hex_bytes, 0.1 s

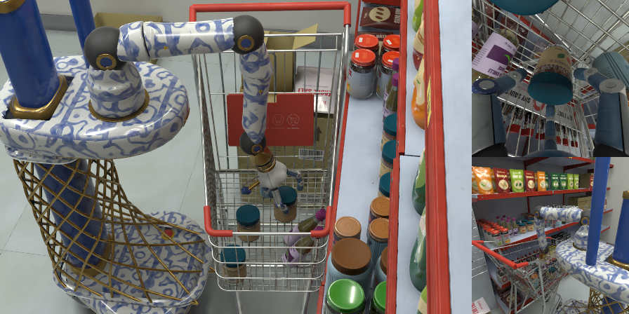R 73 1502 1337, 36 93 1, 5 -3 100, 84, tips 0 -50 147, 43 25 147, -44 25 147. Base. Camera 1593, -4 70 71, 100 5 0

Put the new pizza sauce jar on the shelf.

80D80182A80080080068C800800800800800800800800800800800800
